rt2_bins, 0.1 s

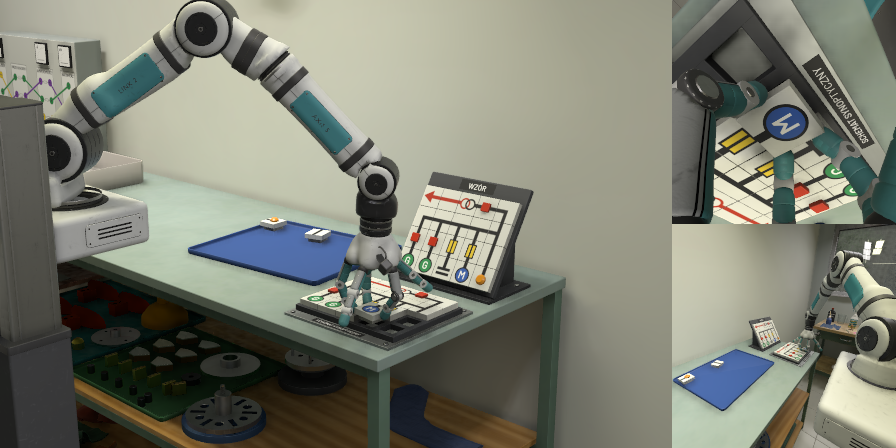R 425 -438 909, 0 7 -100, 0 100 7, 49, tips 0 -33 147, 112 -36 129, 18 26 146, -19 26 147, -119 -38 123. Base. Camera -881 -1652 1574, 68 68 -27, 70 -71 -1

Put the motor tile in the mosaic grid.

0 128 128 128 127 129 129 199 128 128 128 128 128 128 128 128 128 128 128 128 128 128 128 128 128 128
